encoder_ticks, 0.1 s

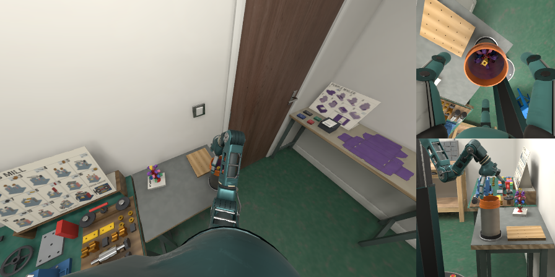R joints -8 28 105 26 -99 150, 530 114 256, 1 0 -100, -63 -77 -1, 140, tips 0 -79 152, 68 39 152, -68 39 152. Torso joints 835. Base. Head 20 47. Camera 105 27 880, 64 23 -73, 34 -94 0
1954,2367,3239,2346,917,3752,140,0,-79,152,68,39,152,-68,39,152,835,0,0,2048,2275,2582

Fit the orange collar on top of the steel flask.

1957,2343,3340,2353,884,3768,140,0,-79,153,68,40,152,-69,40,152,835,0,0,2048,2276,2583
